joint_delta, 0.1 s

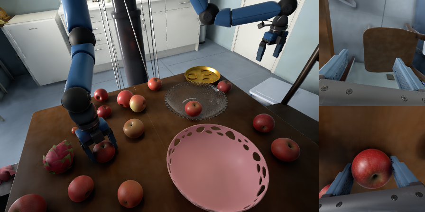R joints 5 26 59 5 -76 -30, 615 -245 33, 15 7 -99, -41 91 0, 76. L joints 53 27 76 0 -103 -53, 393 624 137, 0 0 -100, 0 100 0, 94. Torso joints 719. Base. Camera 1023 -126 544, -74 18 -65, 29 95 -6

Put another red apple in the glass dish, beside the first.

R497488558499455508495 L501500501500500499500 B500500500
